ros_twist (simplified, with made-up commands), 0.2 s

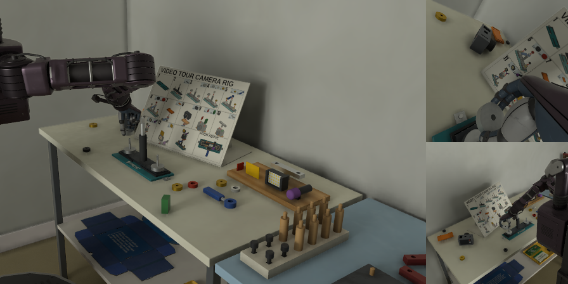R 467 -1 91, 1 0 -100, 84 55 1, 38, tips 12 13 104, 20 63 105, 5 63 106, -9 35 47, -18 35 43. Base. Camera -287 -1436 636, 59 74 -34, 79 -61 3

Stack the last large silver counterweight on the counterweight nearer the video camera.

twist: {linear: {x: -0.022, y: -0.083, z: -0.001}, angular: {x: -0.02, y: 0.02, z: -0.14}}
gripper: {position: 0.023}
thumb: {thumb_x: 0.000, thumb_y: 0.000, thumb_z: 0.000}
index: {index_x: 0.000, index_y: 0.000, index_z: 0.000}
middle: {middle_x: 0.000, middle_y: 0.000, middle_z: 0.000}
ring: {ring_x: 0.000, ring_y: 0.000, ring_z: 0.000}
little: {little_x: 0.000, little_y: 0.000, little_z: 0.000}
cmd_vel: {linear: {x: 0.000, y: 0.000}, angular: {z: 0.00}}
